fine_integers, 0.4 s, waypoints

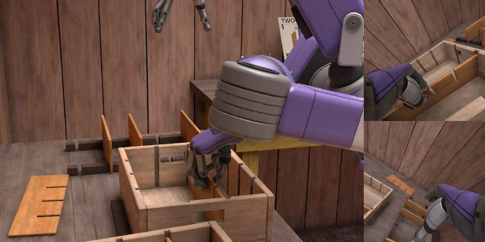R 376 -363 349, 0 0 -100, 100 0 0, 96, tips 15 -12 123, 21 106 124, 4 106 125, -13 107 122. L 384 -30 89, 6 -5 -100, -100 -2 -6, 8, tips 15 -34 125, 22 -57 125, 6 -56 125, -11 -43 55. Base. Camera 589 933 506, -15 -95 -29, -99 16 0
37628,-36292,34872,22211,22210,25,9600,1493,-1204,12306,2112,10564,12424,394,10632,12533,-1255,10668,12163,38420,-2996,8866,-22351,21975,-1223,789,1452,-3353,12457,2194,-5667,12547,566,-5618,12529,-1068,-4350,5531,0,0,0

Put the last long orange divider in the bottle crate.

37612,-36290,34881,22215,22209,30,9600,1492,-1200,12307,2112,10562,12425,393,10631,12533,-1256,10666,12164,38439,-2993,17243,-22345,21978,-1217,4653,1446,-1246,12460,2367,-7948,12545,568,-7938,12527,-1005,-4036,6443,-6,2,0
